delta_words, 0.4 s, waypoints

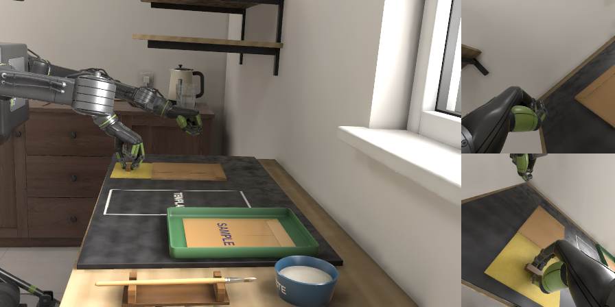R -287 383 1438, 1 100 0, 99 -1 12, 8, tips 15 35 124, 23 58 126, 7 59 125, -10 41 57, -21 40 52. L -92 327 1655, 49 87 -1, -87 49 1, 0, tips 34 -64 103, 21 -42 63, 5 -40 64, -10 -38 59, -22 -37 55. Base. Camera 413, 1 22 97, 100 -6 0

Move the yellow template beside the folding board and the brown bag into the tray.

R up 21 tipaway 0 close 8t502523491i498488496m499491495r500501499l500501499 L right 0t500499500i500500500m500500500r500500500l501501500 B500500500
